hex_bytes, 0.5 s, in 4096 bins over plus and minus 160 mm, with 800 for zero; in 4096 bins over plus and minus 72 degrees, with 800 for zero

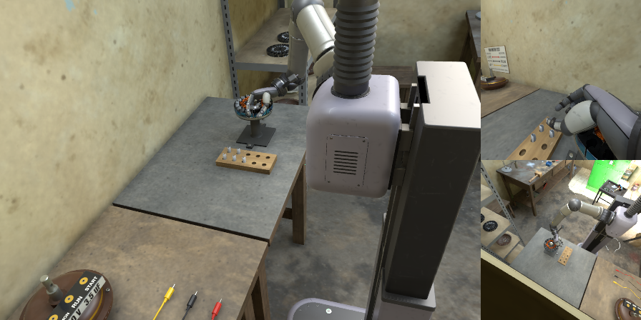R -22 629 1058, -36 58 -73, -93 -23 27, 8, tips 13 25 104, 13 54 105, 6 36 62, -8 33 57. Base. Camera 1586, -7 61 79, 99 11 0

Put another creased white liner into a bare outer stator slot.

74A7A4BE984D5F7966E458008008008008008008008008007F180A7EA800800800
